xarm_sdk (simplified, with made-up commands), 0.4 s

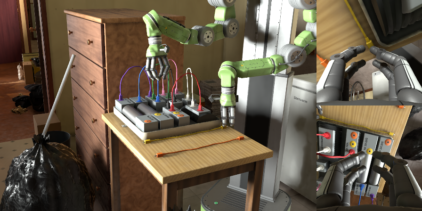R 488 -296 261, 5 17 -98, 96 -28 0, 14, tips 18 -15 146, 18 15 147, -18 15 147, -18 -15 147. L 282 -35 34, -3 5 -100, -86 -51 0, 8, tips 18 8 143, 18 -16 147, -18 -16 146, -18 16 146. Base. Camera 1769 575 636, -78 -54 -31, -57 83 0
right.set_servo_cartesian([488.0, -296.3, 260.9, 179.9, -10.2, 73.6])
right.set_gripper_position(93)
right.move_thumb(18.5, -15.2, 146.5)
right.move_index(18.4, 14.6, 146.6)
right.move_middle(-18.4, 15.0, 146.5)
right.move_ring(-18.4, -14.9, 146.6)
left.set_servo_cartesian([282.1, -35.2, 33.5, -180.0, 3.3, -59.1])
left.set_gripper_position(54)
left.move_thumb(18.4, 7.9, 143.4)
left.move_index(18.4, -16.1, 146.8)
left.move_middle(-18.4, -15.5, 146.5)
left.move_ring(-18.4, 15.6, 146.3)
base.move(0.0, 0.0, 0.0)

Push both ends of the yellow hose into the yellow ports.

right.set_servo_cartesian([488.3, -298.0, 260.5, 179.8, -10.3, 73.6])
right.set_gripper_position(94)
right.move_thumb(18.3, -15.8, 146.1)
right.move_index(18.4, 15.2, 146.9)
right.move_middle(-18.4, 15.1, 147.0)
right.move_ring(-18.4, -15.2, 147.3)
left.set_servo_cartesian([288.3, -23.6, 25.0, -179.9, 3.8, -59.3])
left.set_gripper_position(144)
left.move_thumb(18.1, 21.9, 148.8)
left.move_index(18.4, -16.2, 146.1)
left.move_middle(-18.4, -15.6, 146.3)
left.move_ring(-18.4, 15.7, 146.1)
base.move(0.0, -0.3, 0.0)
